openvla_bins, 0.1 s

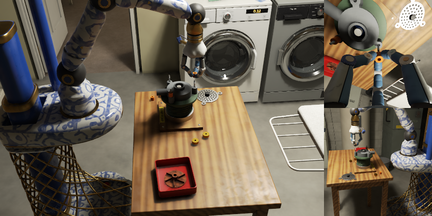R 131 -139 1437, 5 79 61, 99 -13 10, 10, tips 0 -11 146, 13 7 147, -11 6 146. Base. Camera 1784, -4 -79 -61

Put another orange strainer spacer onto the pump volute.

128 130 129 128 128 128 0 128 128 129 128 128 128 128 128 128 128 128 128
